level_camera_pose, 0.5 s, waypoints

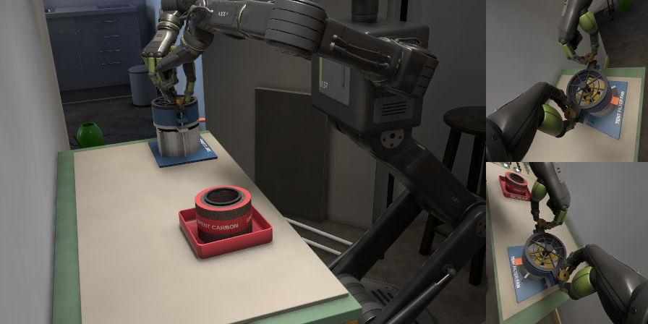R -219 304 1331, 5 100 -3, -49 0 -87, 18, tips 15 29 124, 24 62 126, 6 61 125, -10 43 56, -22 42 51. L -167 309 1180, 0 100 0, 91 0 -41, 18, tips 15 -29 124, 23 -62 125, 7 -62 125, -10 -43 56, -22 -42 51. Base. Camera 486, -2 38 93, 100 4 0
R445576583505600497451500413018t500500500i500500500m500500500r500500500l500500500 L458577545500600500591500459018t500500500i500500500m500500500r500500500l500500500 B500500500

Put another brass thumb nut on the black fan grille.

R445577583505600497451500413003t501521493i498487495m500491496r500499500l500500501 L458577545499600500591501459003t502479493i499510497m500510495l501501501
